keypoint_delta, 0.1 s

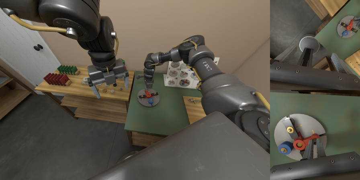R 107 607 540, 0 100 0, -14 0 99, 12. L -93 285 246, 0 100 0, 92 0 40, 110. Base. Camera 675, 0 76 65, 100 0 0

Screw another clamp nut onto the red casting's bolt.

R500500500496500511504500488 L500500500 B500500500
